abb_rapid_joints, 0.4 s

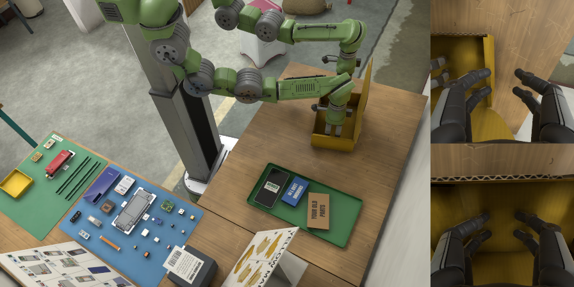R joints -16 21 39 32 37 -112 -40, 589 -47 18, 1 1 -100, -6 100 1, 42, tips 18 -29 146, 18 29 146, -18 28 146, -18 -28 146. L joints -6 10 59 34 46 -127 -35, 582 140 88, 1 -1 -100, -6 100 -1, 39, tips 19 28 146, 18 -27 145, -18 -27 146, -18 28 146. Torso joints 765. Base. Camera 636 -896 1128, -35 48 -80, 91 37 -17
T_ROB_R: MoveAbsJ [-16.4,20.6,39.5,32.3,36.8,-111.9,-40.3], vmax, fine, tool0;
T_ROB_R: g_MoveTo 41.6;
T_ROB_R: Set_thumb [18.0,-28.7,146.3];
T_ROB_R: Set_index [18.4,28.9,146.5];
T_ROB_R: Set_middle [-18.4,28.0,146.5];
T_ROB_R: Set_ring [-18.4,-28.1,146.4];
T_ROB_L: MoveAbsJ [-6.2,9.9,58.7,33.7,46.0,-127.4,-35.1], vmax, fine, tool0;
T_ROB_L: g_MoveTo 39.2;
T_ROB_L: Set_thumb [18.9,28.1,146.3];
T_ROB_L: Set_index [18.4,-27.0,145.5];
T_ROB_L: Set_middle [-18.4,-26.9,145.8];
T_ROB_L: Set_ring [-18.4,27.7,146.5];
Set_torso [765.5];
Set_base [0.0,0.0,0.0];

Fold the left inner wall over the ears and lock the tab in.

T_ROB_R: MoveAbsJ [-16.4,21.4,37.4,31.5,36.0,-110.3,-41.0], vmax, fine, tool0;
T_ROB_R: g_MoveTo 50.0;
T_ROB_R: Set_thumb [19.0,-30.6,147.2];
T_ROB_R: Set_index [18.4,34.7,148.5];
T_ROB_R: Set_middle [-18.4,27.5,146.8];
T_ROB_R: Set_ring [-18.4,-26.1,146.8];
T_ROB_L: MoveAbsJ [-6.2,11.4,55.0,33.3,43.6,-124.4,-36.8], vmax, fine, tool0;
T_ROB_L: g_MoveTo 40.4;
T_ROB_L: Set_thumb [18.9,27.7,146.2];
T_ROB_L: Set_index [18.4,-28.8,146.6];
T_ROB_L: Set_middle [-18.4,-29.0,146.8];
T_ROB_L: Set_ring [-18.4,27.3,146.4];
Set_torso [763.7];
Set_base [0.0,0.1,0.0];
